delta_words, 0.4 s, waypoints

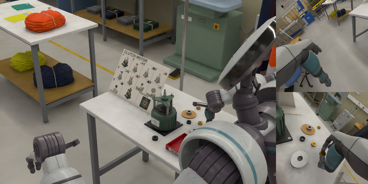R 392 1123 1612, 1 100 -1, 26 1 97, 8, tips 24 37 133, 28 74 136, 9 56 78. L -349 923 982, 0 100 0, 69 0 -73, 119, tips 21 13 152, 30 -130 154, 6 -130 154. Base. Camera 1924, 0 49 87, 100 0 0

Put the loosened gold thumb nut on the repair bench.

R down 42 cw 2 close 8t501510497i501488494m500500500 L right 0 B500500500
